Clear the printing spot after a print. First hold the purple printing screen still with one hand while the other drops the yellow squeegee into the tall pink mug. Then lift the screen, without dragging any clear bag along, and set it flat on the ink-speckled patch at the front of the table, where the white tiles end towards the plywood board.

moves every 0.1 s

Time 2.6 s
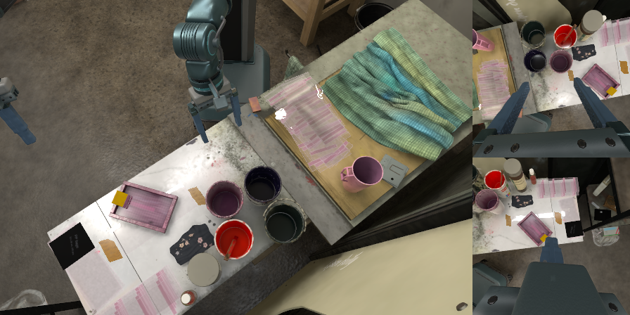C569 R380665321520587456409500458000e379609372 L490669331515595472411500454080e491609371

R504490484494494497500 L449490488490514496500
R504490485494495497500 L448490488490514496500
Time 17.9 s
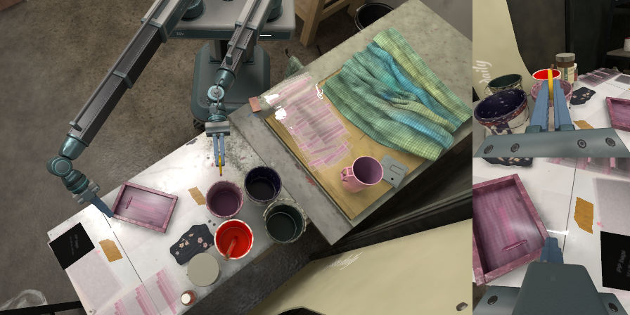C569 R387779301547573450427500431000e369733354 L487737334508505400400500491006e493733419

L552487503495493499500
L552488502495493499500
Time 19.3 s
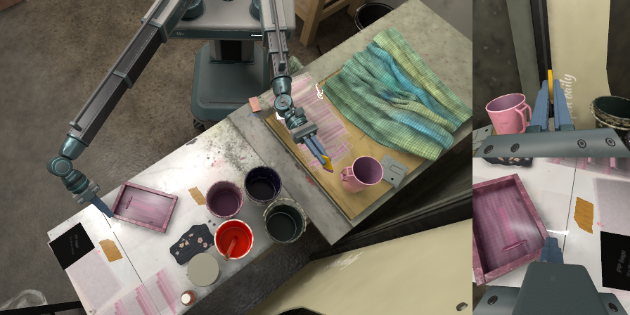C569 R387779301547573450427500431000e369733354 L570725332546487412412500453006e542733411

L554496499499492499500
L552497499499492500500
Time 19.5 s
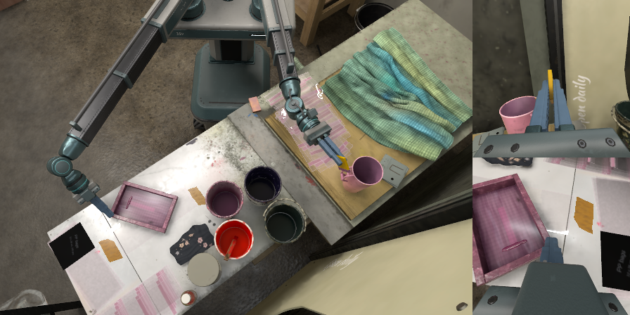C569 R387779301547573450427500431000e369733354 L585725332553486416415500447006e549733409

L547499499500493500500
L541500499501494500500
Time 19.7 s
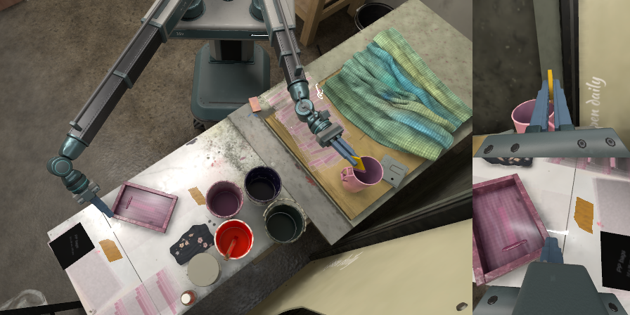C569 R387779301547573450427500431000e369733354 L596725331557486419418500442006e556733406

L531500499500496500500
L521499500500497501500
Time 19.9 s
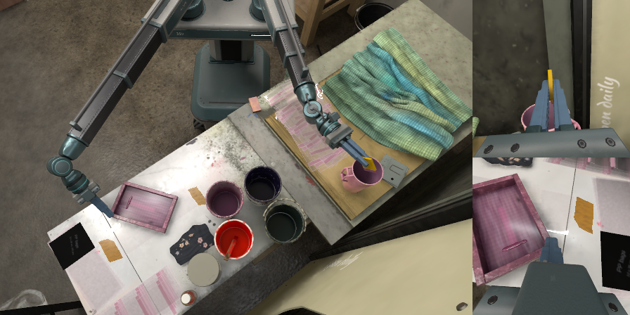C569 R387779301547573450427500431000e369733354 L603725331560487421420500440006e561733404

L510499501
L503499501
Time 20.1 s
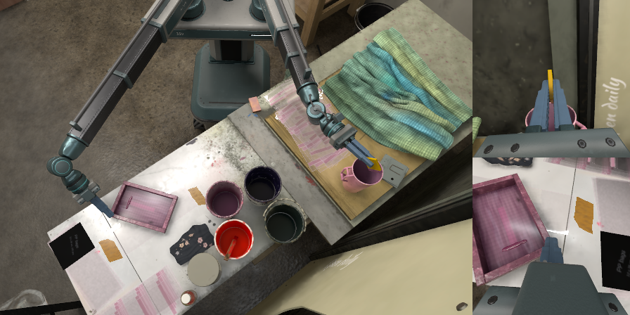C569 R387779301547573450427500431000e369733354 L606725331561487422421500439006e563733404

hold
hold
hold
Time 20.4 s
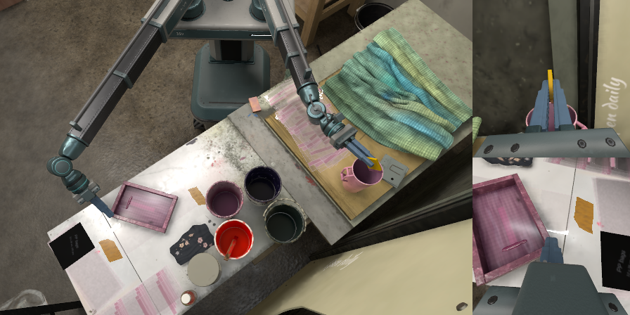C569 R387779301547573450427500431000e369733354 L606725331561487422421500439006e563733404

L501503502502500501500
L503509503504500503500
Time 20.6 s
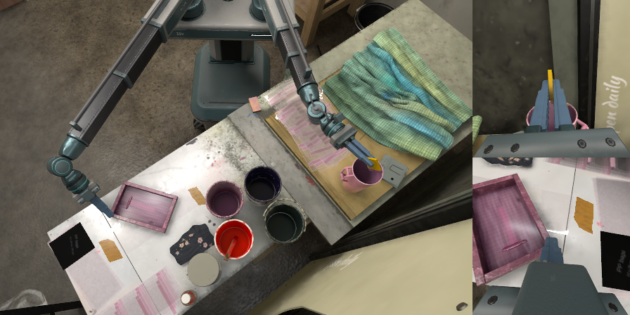C569 R387779301547573450427500431000e369733354 L606726332561489422421500439006e563733404

L503514504506500504500
L503516504507500505500
